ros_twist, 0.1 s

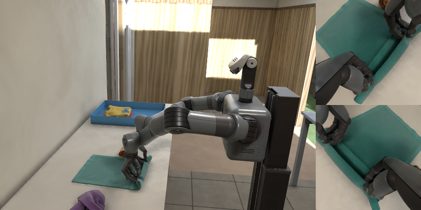R 533 -101 841, -55 3 -83, 82 23 -53, 1, tips 18 43 121, 25 59 125, 6 60 125, -13 54 121. L 538 70 842, -55 2 -83, -79 31 53, 0, tips 18 -44 121, 25 -58 125, 6 -56 124, -13 -51 121. Base. Camera 332 1263 1605, 9 -95 -30, -99 -11 3

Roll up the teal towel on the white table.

right_twist: {linear: {x: 0.033, y: -0.006, z: -0.015}, angular: {x: -0.01, y: 0.20, z: 0.01}}
right_gripper: {position: 0.000}
right_thumb: {thumb_x: -0.005, thumb_y: -0.011, thumb_z: 0.007}
right_index: {index_x: 0.000, index_y: 0.000, index_z: 0.000}
right_middle: {middle_x: 0.000, middle_y: 0.000, middle_z: 0.000}
right_ring: {ring_x: 0.000, ring_y: 0.000, ring_z: 0.000}
left_twist: {linear: {x: 0.028, y: -0.003, z: -0.018}, angular: {x: 0.03, y: 0.22, z: -0.02}}
left_gripper: {position: 0.000}
left_thumb: {thumb_x: 0.000, thumb_y: 0.000, thumb_z: 0.000}
left_index: {index_x: 0.000, index_y: 0.000, index_z: 0.000}
left_middle: {middle_x: 0.000, middle_y: 0.000, middle_z: 0.000}
left_ring: {ring_x: 0.000, ring_y: 0.000, ring_z: 0.000}
cmd_vel: {linear: {x: 0.000, y: 0.000}, angular: {z: 0.00}}
